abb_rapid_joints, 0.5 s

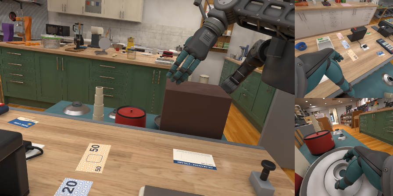R joints 9 38 -53 106 -18 -46 122, 491 -101 28, 36 58 -73, 85 -52 0, 80, tips 15 -1 124, 24 94 125, 6 95 125, -10 40 67. L joints 102 70 -86 114 -110 91 -45, 561 343 436, 46 -40 -80, -20 -92 34, 96, tips 15 12 123, 21 -106 124, 4 -106 125, -13 -107 122. Torso joints 374. Base. Camera 604 943 523, 5 -95 -32, -99 -9 12
T_ROB_R: MoveAbsJ [9.1,37.9,-52.9,106.0,-18.3,-45.8,122.0], vmax, fine, tool0;
T_ROB_R: g_MoveTo 80.0;
T_ROB_R: Set_thumb [15.0,-0.7,124.2];
T_ROB_R: Set_index [23.5,94.1,125.4];
T_ROB_R: Set_middle [6.4,94.6,125.4];
T_ROB_R: Set_ring [-9.9,40.1,66.6];
T_ROB_L: MoveAbsJ [102.0,70.4,-85.8,113.9,-110.4,90.6,-45.1], vmax, fine, tool0;
T_ROB_L: g_MoveTo 96.0;
T_ROB_L: Set_thumb [15.0,12.0,123.1];
T_ROB_L: Set_index [21.1,-105.7,124.2];
T_ROB_L: Set_middle [4.0,-106.2,125.3];
T_ROB_L: Set_ring [-12.6,-106.9,121.5];
Set_torso [373.8];
Set_base [0.0,0.0,0.0];

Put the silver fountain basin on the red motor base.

T_ROB_R: MoveAbsJ [8.8,37.3,-52.8,104.9,-19.1,-45.1,122.3], vmax, fine, tool0;
T_ROB_R: g_MoveTo 69.2;
T_ROB_R: Set_thumb [15.0,5.3,124.2];
T_ROB_R: Set_index [23.5,89.1,125.4];
T_ROB_R: Set_middle [5.9,89.6,125.3];
T_ROB_R: Set_ring [-10.2,39.9,66.3];
